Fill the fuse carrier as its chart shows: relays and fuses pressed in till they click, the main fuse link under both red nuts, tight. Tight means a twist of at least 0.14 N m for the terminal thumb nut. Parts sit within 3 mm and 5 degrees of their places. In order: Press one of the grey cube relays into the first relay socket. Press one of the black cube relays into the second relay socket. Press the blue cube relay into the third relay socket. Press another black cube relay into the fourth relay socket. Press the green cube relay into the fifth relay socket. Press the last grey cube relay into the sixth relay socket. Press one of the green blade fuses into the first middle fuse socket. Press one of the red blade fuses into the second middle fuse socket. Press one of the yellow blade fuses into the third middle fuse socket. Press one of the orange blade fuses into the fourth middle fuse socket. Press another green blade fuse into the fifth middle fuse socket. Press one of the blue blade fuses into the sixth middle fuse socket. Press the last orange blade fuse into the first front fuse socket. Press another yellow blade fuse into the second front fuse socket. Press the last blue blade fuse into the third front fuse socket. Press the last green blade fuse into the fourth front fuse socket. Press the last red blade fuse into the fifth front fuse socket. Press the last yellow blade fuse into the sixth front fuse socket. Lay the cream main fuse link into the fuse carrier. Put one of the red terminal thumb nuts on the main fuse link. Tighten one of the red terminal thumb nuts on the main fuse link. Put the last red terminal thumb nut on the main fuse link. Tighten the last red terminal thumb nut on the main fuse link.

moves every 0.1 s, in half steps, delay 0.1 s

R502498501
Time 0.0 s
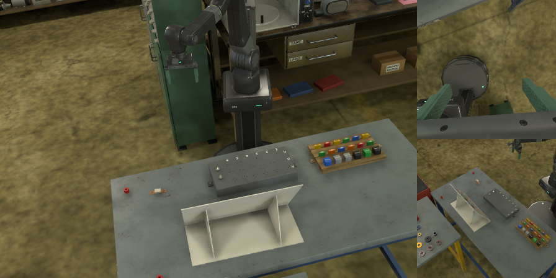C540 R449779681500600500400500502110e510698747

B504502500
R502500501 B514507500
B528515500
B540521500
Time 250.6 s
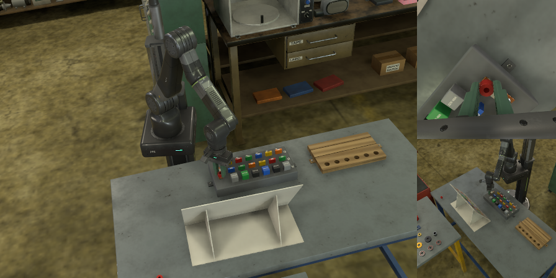C540 R484837589500600500414500551020e456711647

R499496502500612500500
R497496500498612499500
R497496500498612499500
R497496500500610500500
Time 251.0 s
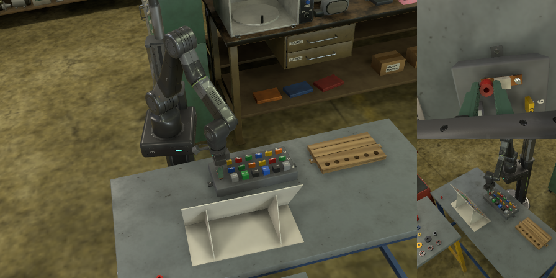C540 R484837589500600500480500598020e456711647

R497496500500604500500
R497496500498566499500
hold
R497496500500504500500
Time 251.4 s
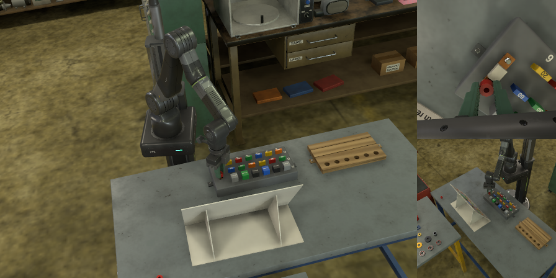C540 R484837589500600500556500583020e456711647

hold
hold
R497496500499498502514
R497496500499498502509
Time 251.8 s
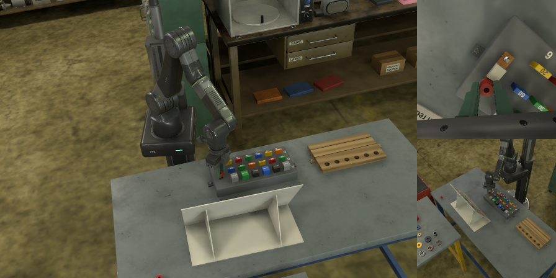C540 R484837589500600500558500581020e456711647

hold
hold
hold
hold
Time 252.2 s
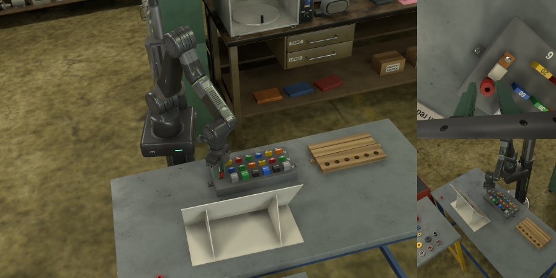C540 R484836589500600500558500582029e456711647

R499500502500492500500
R499500502500454500500
R499498502500412500500
R498498503500392500500
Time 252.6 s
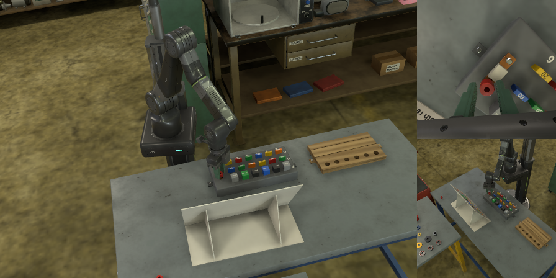C540 R484837589499600500546500589029e456711647

R498498503500390500500
R497498500500390500500
R497498500500388500500
R497498500500388500500
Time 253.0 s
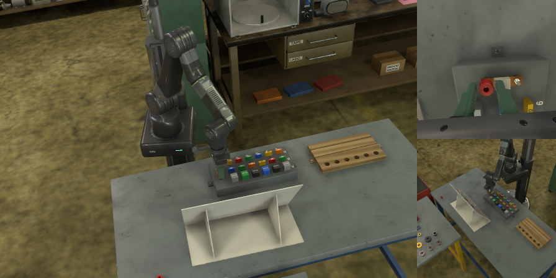C540 R484837589500600499467500594029e456711647

R499498502502388501500
R499498502502390501500
R499500502500390500500
R496500502500388500500
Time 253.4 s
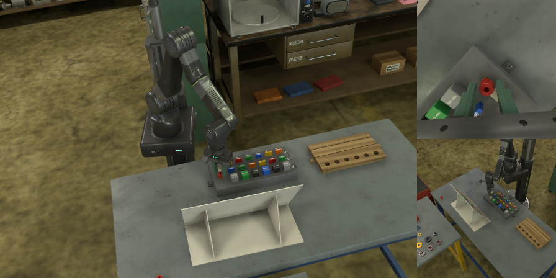C540 R484836589499600500408499540029e456711647

R496498502500388500500
R499498502500388500500
R499498502500390500500
R499498502500390500500
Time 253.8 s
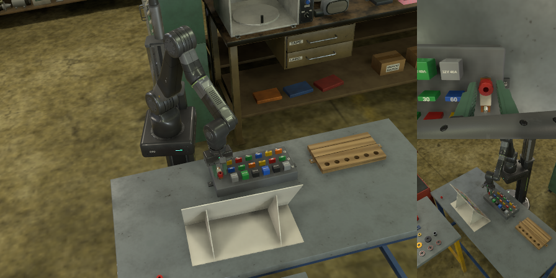C540 R484837589500600500409500459029e456711647

R497498500500388500500
R497498500500388500500
R499500502500388500500
R498500503500388500500
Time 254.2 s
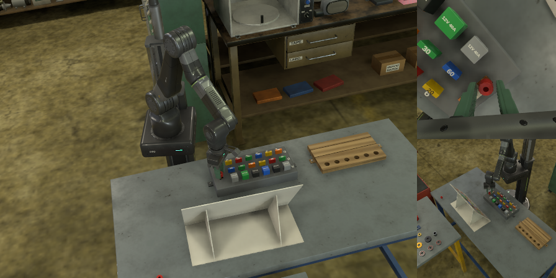C540 R484837589500600500468500405029e456711647

R498498503499390502500
R499498502499390502500
R499498502500388500500
R497498500500388500500
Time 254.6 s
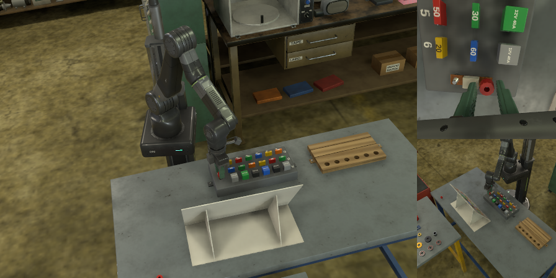C540 R484837589500600500548500412029e456711647

R497498500500390500500
R499498502500390500500
R499500502500388500500
R499498502500388500500
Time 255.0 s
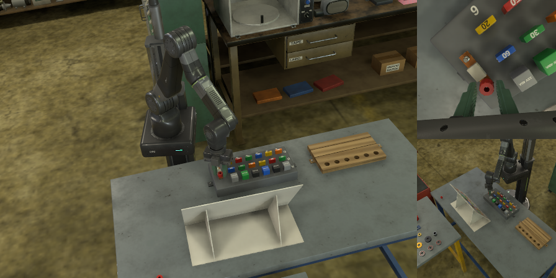C540 R484837589500600500594500466029e456711647

R496498502500396500500
R497498500500434500500
hold
hold
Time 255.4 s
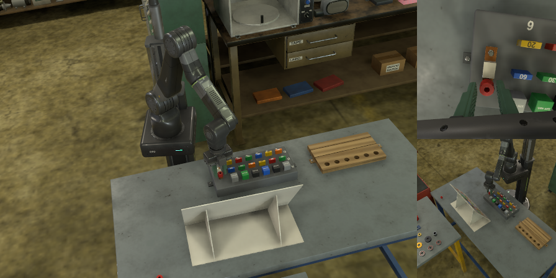C540 R484837589500600500590500544029e456711647

R498498503500500500470
hold
hold
hold
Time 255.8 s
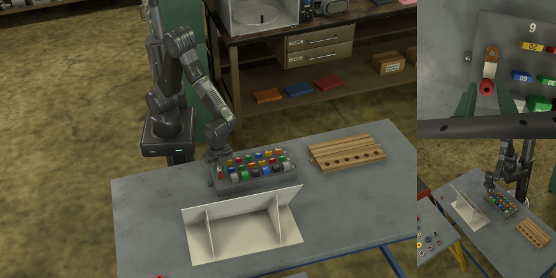C540 R484836589499600500589501546029e456711647

hold
hold
R497500500500508500500
R497500500498546499500
R497500500498588499500
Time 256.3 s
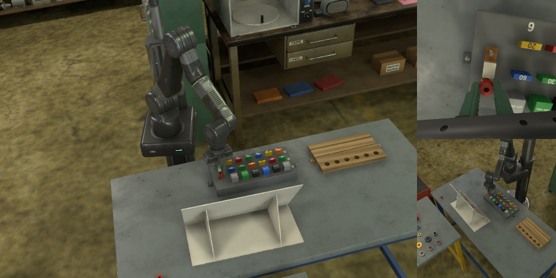C540 R484836590500600500592500540020e456711647

R497500500500608500500
R497500500500610500500
R497500500500610500500
R497498500500612500500
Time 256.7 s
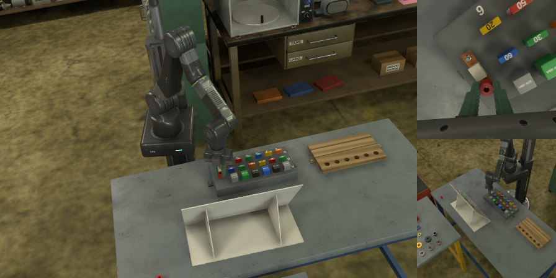C540 R484837590500600500593500464020e456711647

R497498500498612499500
R497498500498612499500
R497498500500612500500
R497498500500612500500
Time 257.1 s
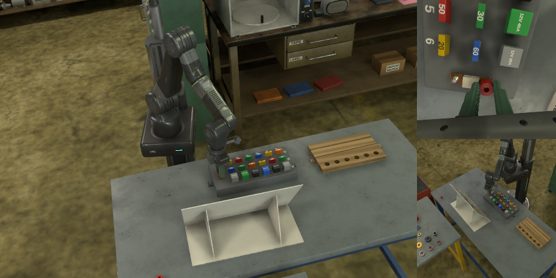C540 R484837589500600500536500407020e456711647

R496498502500610500500
R496498502500610500500
R496498502500612500500
R496498502500612500500
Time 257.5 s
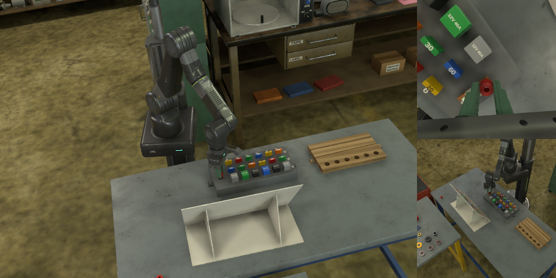C540 R484837589500600500465500406020e456711647

R496498502500612500500
R496498502500612500500
R496498502500612500500
R496498502500610500500
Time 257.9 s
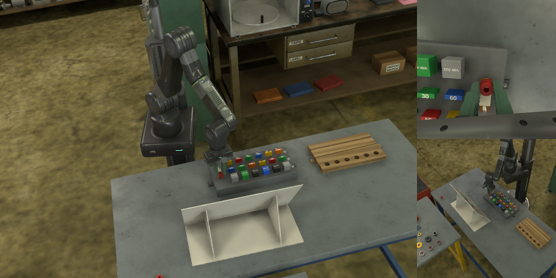C540 R484837589500600500404500472020e456711647

R496498502500610500500
R496498502500612500500
R498498503500612500500
R498498503500612500500
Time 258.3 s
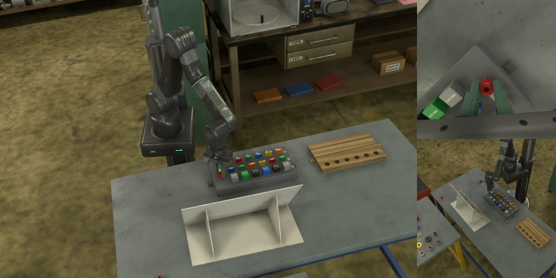C540 R484837589500600500414500552020e456711647

R498498503500612500500
R499498502500612500500
R499498502500612500500
R497498500500610500500
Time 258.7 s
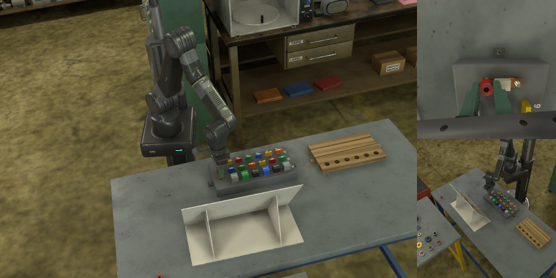C540 R484837589500600500481500598020e456711647

R497498500500610500500
R497498500499604502500
R497498500499566502500
R497496500498524499500
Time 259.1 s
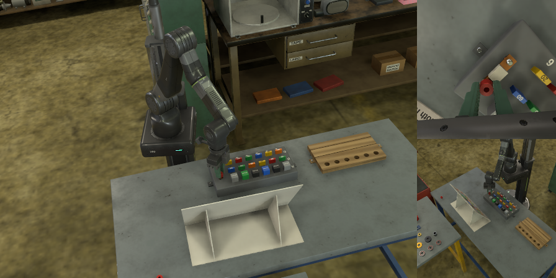C540 R484837589500600501554500584020e456711647

R497496500498504499500
hold
R497496500500500500514
R497496500500500500510
hold
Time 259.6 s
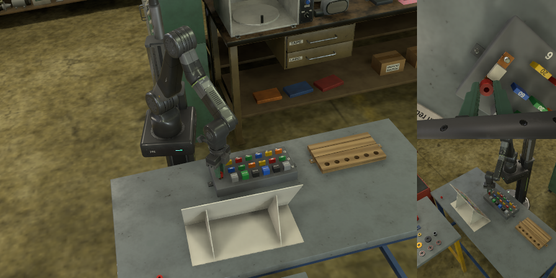C540 R484837589500600500558500582020e456711647

R499498502
hold
hold
R498498503500492500500
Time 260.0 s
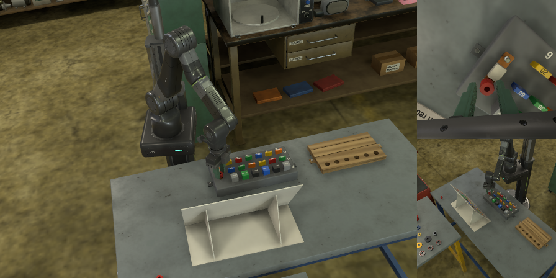C540 R484837589500600500558500582030e456711647

R498498503500454500500
R497498500500412500500
R497500500500392500500
R497500500500390500500
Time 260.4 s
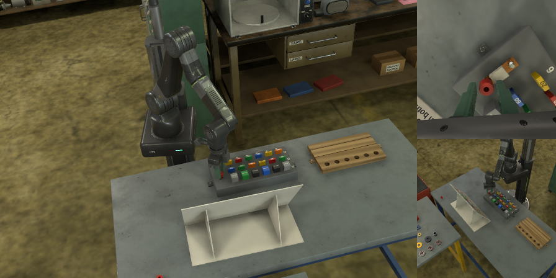C540 R484836590500600500537500593030e456711647

R499498502500388500500
R499498502500388500500
R499498502500388500500
R498498503500390500500
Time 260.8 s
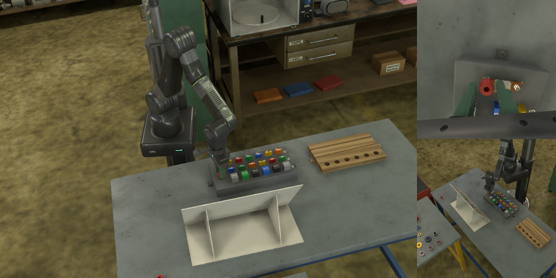C540 R484837589500600500457500590030e456711647

R498498503500390500500
R497498500500388500500
R497500500500388500500
R497500500500388500500
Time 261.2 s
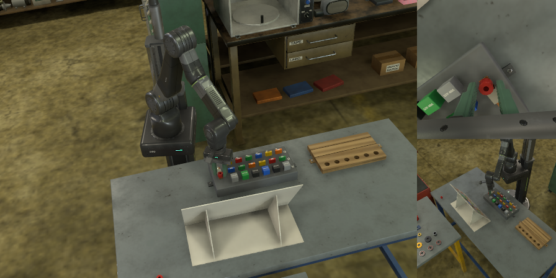C540 R484836589500600500402500520030e456711647

R499498502500388500500
R499498502500390500500
R499498502500390500500
R497498500500388500500
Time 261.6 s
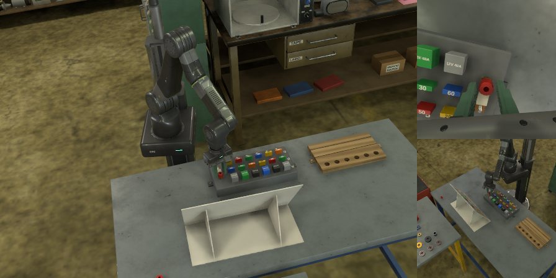C540 R484837589500600500419500441030e456711647

R497498500500388500500
R498500503500388500500
R498500503499388502500
R499498502499390502500
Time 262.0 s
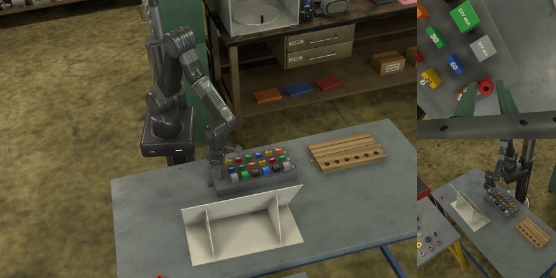C540 R484837589500600500489500401030e456711647

R499498502500390500500
R497498500500388500500
R497498500500388500500
R499498502500388500500
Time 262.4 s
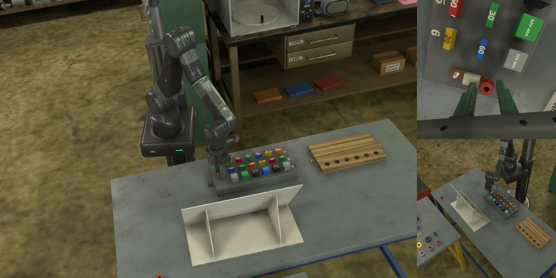C540 R484837589500600500566500425030e456711647

R499498502500390500500
R499500502500390500500
R497500500500388500500
R497498500500396500500
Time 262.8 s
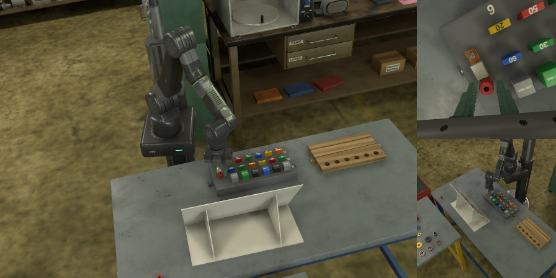C540 R484837589500600500599500487030e456711647

R496498502500434500500
R498498503
hold
R499498502500500500470
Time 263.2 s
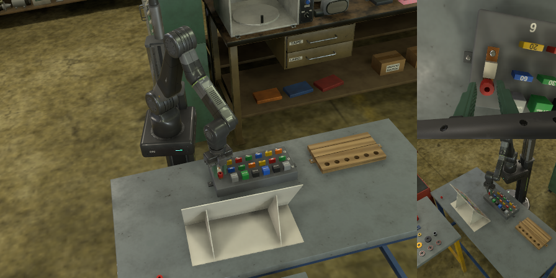C540 R484837589499600500589501546030e456711647

hold
hold
hold
hold
hold
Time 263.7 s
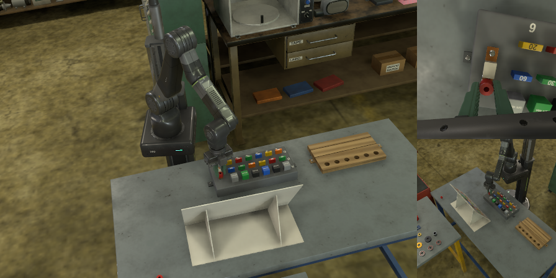C540 R484837589499600500589501546020e456711647

R497498500500508500500
R497498500498546499500
R497498500498588499500
R497498500500608500500
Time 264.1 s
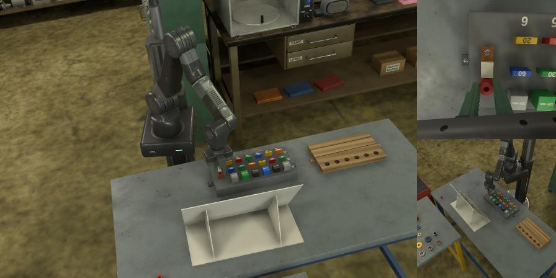C540 R484837589500600500597500524020e456711647

R497498500500610500500
R497498500500610500500
R497498500500612500500
R497498500498612499500
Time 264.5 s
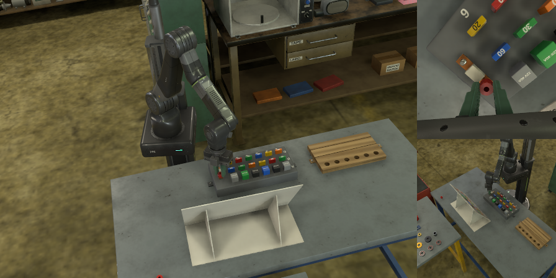C540 R484837589500600500584500445019e456711647

R497498500498612499500
R497498500500612500500
R497498500500612500500
R497498500500610500500
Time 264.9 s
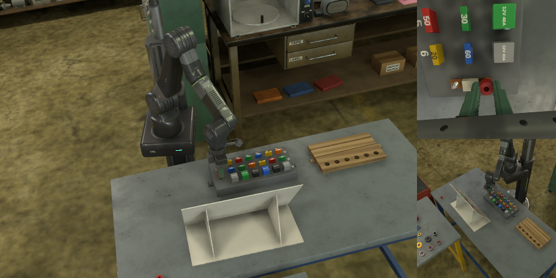C540 R484837589500600500526500403019e456711647

R497498500500610500500
R497498500500612500500
R497498500500612500500
R497498500500612500500
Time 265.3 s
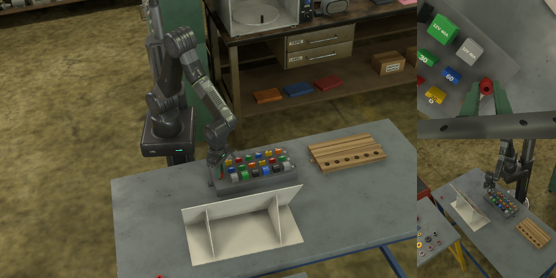C540 R484837589500600500438500421019e456711647

R497498500500612500500
R497498500500612500500
R497498500500610500500
R497498500500610500500
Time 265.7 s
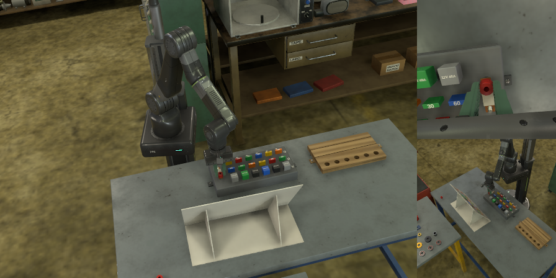C540 R484837589500600500400500492019e456711647

R497498500500612500500
R497498500500612500500
R497498500500612500500
R497498500499612502500
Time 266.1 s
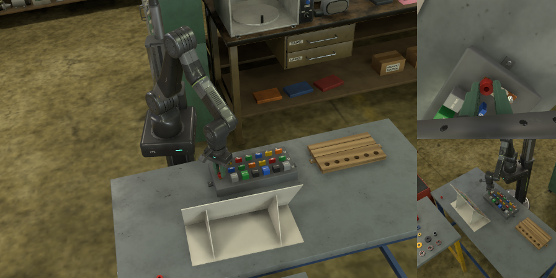C540 R484837589500600500427500568019e456711647

R497498500499610502500
R497498500500610500500
R497496500498612499500
R497496500500612500500
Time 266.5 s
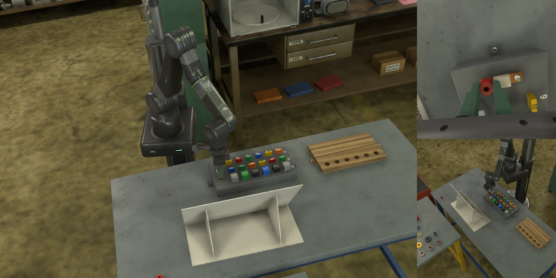C540 R484837589500600500500500600019e456711647

R497496500500604500500
R497496500500566500500
hold
hold
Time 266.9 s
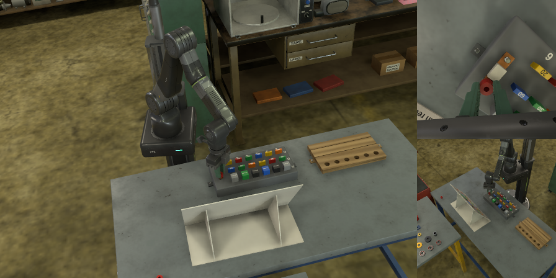C540 R484837589500600500557500582019e456711647

hold
R497496500499500502515
R497496500499500502511
hold
hold
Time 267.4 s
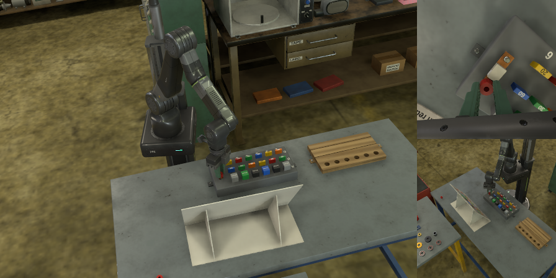C540 R484837589500600500558500582027e456711647

R498500503500474500500
R498500503500430500500
R499498502500400500500
R499498502500390500500
